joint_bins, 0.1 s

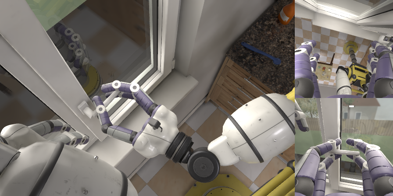R joints 148 -8 -104 95 -130 66 18, 668 326 1526, 94 35 0, 35 -93 6, 15, tips 29 -20 234, 29 21 235, -29 22 235, -29 -21 234. L joints 163 -4 141 53 15 115 -96, 553 552 1607, 0 0 -100, 42 -91 0, 202, tips 29 117 235, 29 -117 234, -29 -117 234, -29 117 234. Torso joints 614. Camera 350 366 2254, 32 -18 -93, -57 -82 -3

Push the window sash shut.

128 127 128 127 128 128 128 19 128 128 128 128 128 128 128 128 128 128 128 128 128 128 128 128 128 128 128 255 128 128 128 128 128 128 128 128 128 128 128 128 128
